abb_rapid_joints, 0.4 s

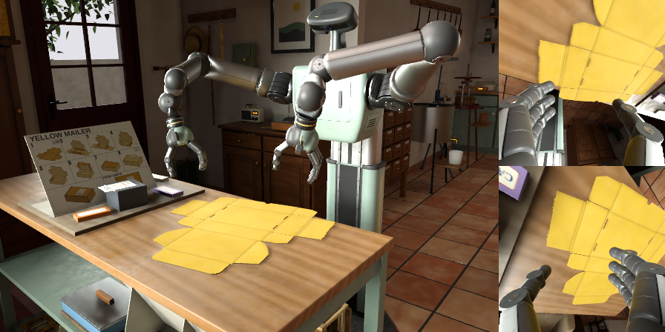R joints 121 53 -125 97 -66 30 8, 543 -294 155, -2 28 -96, -60 76 24, 89, tips 0 -57 145, 23 50 146, 0 50 146, -23 50 146. L joints 122 38 -116 114 -57 33 -74, 461 97 194, -14 -31 -94, 43 -87 22, 90, tips 0 58 146, 23 -50 147, 0 -50 147, -23 -50 147. Torso joints 724. Base. Camera 1420 765 510, -72 -64 -25, -66 75 -3
T_ROB_R: MoveAbsJ [120.7,52.5,-125.2,97.1,-66.5,29.5,8.3], vmax, fine, tool0;
T_ROB_R: g_MoveTo 89.4;
T_ROB_R: Set_thumb [0.0,-57.5,145.2];
T_ROB_R: Set_index [23.0,49.6,146.2];
T_ROB_R: Set_middle [0.0,49.6,146.2];
T_ROB_R: Set_ring [-23.0,49.6,146.2];
T_ROB_L: MoveAbsJ [122.2,37.7,-116.2,113.7,-57.5,32.6,-74.5], vmax, fine, tool0;
T_ROB_L: g_MoveTo 89.8;
T_ROB_L: Set_thumb [0.0,57.7,145.7];
T_ROB_L: Set_index [23.0,-49.8,146.9];
T_ROB_L: Set_middle [0.0,-49.8,146.9];
T_ROB_L: Set_ring [-23.0,-49.8,146.9];
Set_torso [723.8];
Set_base [0.0,0.0,0.0];

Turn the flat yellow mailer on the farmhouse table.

T_ROB_R: MoveAbsJ [116.9,64.2,-122.8,105.3,-61.1,25.9,-12.2], vmax, fine, tool0;
T_ROB_R: g_MoveTo 61.4;
T_ROB_R: Set_thumb [0.0,-44.0,145.1];
T_ROB_R: Set_index [23.0,35.0,146.4];
T_ROB_R: Set_middle [0.0,35.0,146.4];
T_ROB_R: Set_ring [-23.0,35.0,146.4];
T_ROB_L: MoveAbsJ [113.2,40.4,-116.7,107.1,-52.6,30.9,-67.5], vmax, fine, tool0;
T_ROB_L: g_MoveTo 62.5;
T_ROB_L: Set_thumb [0.0,44.9,145.1];
T_ROB_L: Set_index [23.0,-35.0,146.9];
T_ROB_L: Set_middle [0.0,-35.0,146.9];
T_ROB_L: Set_ring [-23.0,-35.1,146.9];
Set_base [0.1,0.0,0.0];
